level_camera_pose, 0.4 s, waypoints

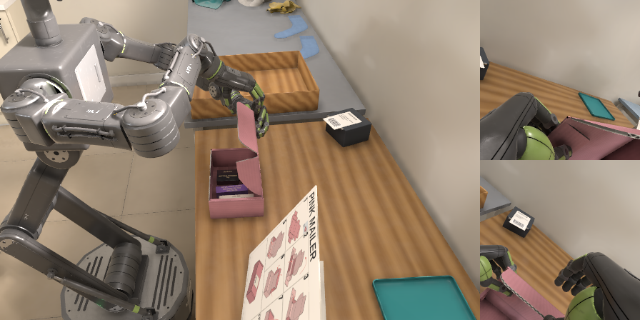R -6 568 941, 12 99 1, 98 -12 16, 42, tips 15 18 125, 21 76 126, 4 75 125, -13 76 122, -27 78 109. L 30 691 1003, 5 33 -94, -100 2 -4, 2, tips 14 -32 124, 22 -48 125, 4 -50 125, -12 -52 119, -27 -53 109. Base. Camera 1639, -2 62 78, 100 3 0
R498642485512599501598488516042t500500500i500500500m500500500r500500500l500500500 L508673501505533406400502496002t500500500i500500500m500500500r500500500l500500500 B500500500

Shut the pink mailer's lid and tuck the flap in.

R506644486483599497597517516043i500499500r500499500 L507673501505534406400502496000t506463482i496522488m501515491r501502499l500501500
